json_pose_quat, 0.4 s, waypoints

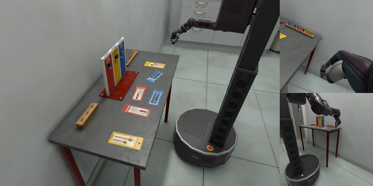R 452 -239 849, 6 30 -95, 100 5 8, 5, tips 13 27 104, 13 52 105, 6 38 53, -9 36 47, -18 35 42. Base. Camera -11 1162 1459, 39 -68 -62, -87 -49 -1
{"arm": {"position": [0.452, -0.239, 0.849], "rotation": [0.082, -0.675, -0.722, -0.129], "gripper": 0.005, "thumb": [0.013, 0.027, 0.104], "index": [0.013, 0.052, 0.105], "middle": [0.006, 0.038, 0.053], "ring": [-0.009, 0.036, 0.047], "little": [-0.018, 0.035, 0.042]}, "base": [0.000, 0.000, 0.000]}

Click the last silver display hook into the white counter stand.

{"arm": {"position": [0.468, -0.183, 0.840], "rotation": [-0.042, -0.523, -0.851, -0.023], "gripper": 0.000, "thumb": [0.015, 0.045, 0.098], "index": [0.016, 0.036, 0.099], "ring": [-0.009, 0.035, 0.047]}}
